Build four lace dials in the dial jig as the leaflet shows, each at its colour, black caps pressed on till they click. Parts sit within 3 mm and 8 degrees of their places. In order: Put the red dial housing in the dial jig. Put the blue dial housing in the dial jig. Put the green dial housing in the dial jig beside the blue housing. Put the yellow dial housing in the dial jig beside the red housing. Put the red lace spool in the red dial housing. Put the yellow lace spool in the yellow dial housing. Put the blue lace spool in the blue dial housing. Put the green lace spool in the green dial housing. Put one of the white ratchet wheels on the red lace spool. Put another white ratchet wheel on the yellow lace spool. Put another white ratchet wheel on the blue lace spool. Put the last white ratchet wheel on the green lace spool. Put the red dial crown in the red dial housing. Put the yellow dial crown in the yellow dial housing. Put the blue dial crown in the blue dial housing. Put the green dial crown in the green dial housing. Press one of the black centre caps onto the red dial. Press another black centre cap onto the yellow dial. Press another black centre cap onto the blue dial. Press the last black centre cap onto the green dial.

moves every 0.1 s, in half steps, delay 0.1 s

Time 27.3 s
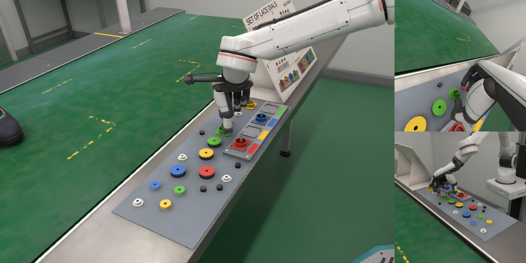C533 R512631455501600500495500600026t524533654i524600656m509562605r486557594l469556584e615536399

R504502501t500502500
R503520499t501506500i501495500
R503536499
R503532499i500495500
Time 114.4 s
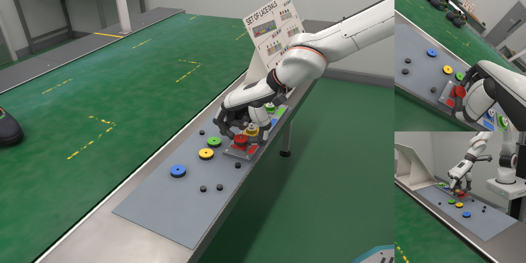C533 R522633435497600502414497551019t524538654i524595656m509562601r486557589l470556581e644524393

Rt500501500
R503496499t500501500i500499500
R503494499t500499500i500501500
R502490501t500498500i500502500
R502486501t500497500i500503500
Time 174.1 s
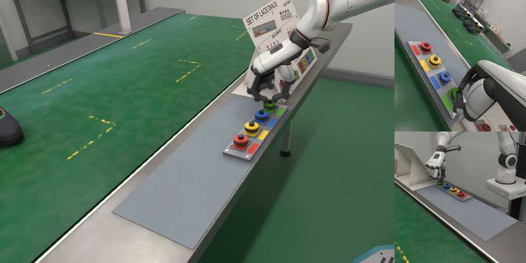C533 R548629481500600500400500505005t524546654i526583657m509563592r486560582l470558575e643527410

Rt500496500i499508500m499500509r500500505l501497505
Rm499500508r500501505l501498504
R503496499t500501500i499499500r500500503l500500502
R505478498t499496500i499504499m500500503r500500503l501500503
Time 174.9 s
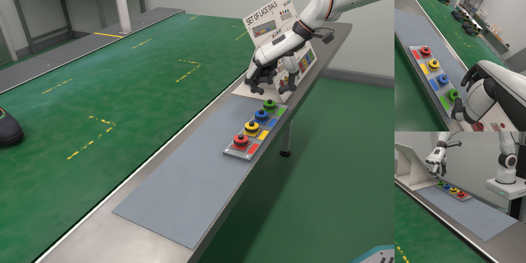C533 R550620480500600500400500505025t523534654i524599656m509562605r486558592l470555583e646526406

R576440452
R574454456
R561464464
R535480478
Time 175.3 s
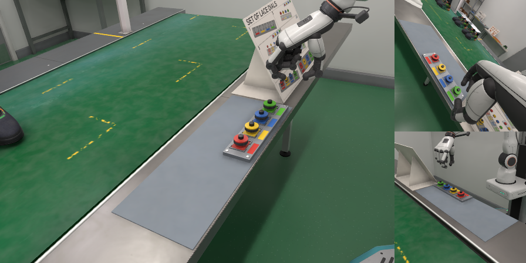C533 R567605471499600501400499506026t523533654i523600656m509562605r486557594l470555585e660523388

R513494492
hold
hold
hold
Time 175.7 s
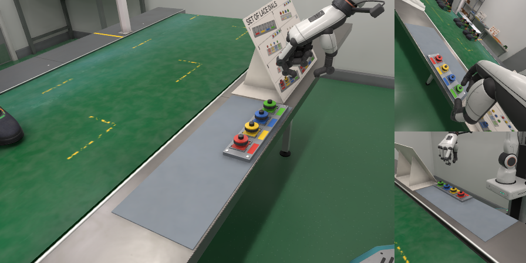C533 R570604469500600500400500506026t523533654i523600656m509562605r486557594l470555585e661523388

hold
hold
hold
hold
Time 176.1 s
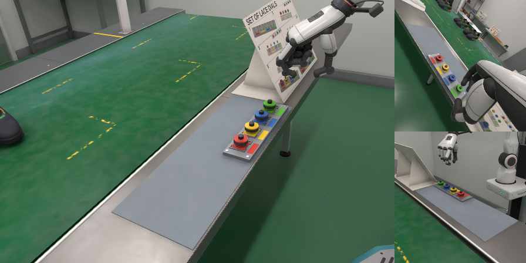C533 R570604469500600500400500505026t523533654i523600656m509562605r486557594l470555585e661523388

hold
hold
hold
hold
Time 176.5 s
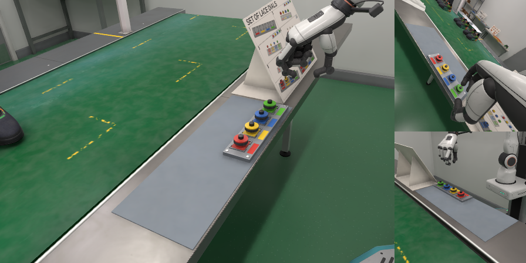C533 R570604469500600500400500505026t523533654i523600656m509562605r486557594l470555585e661523388

done
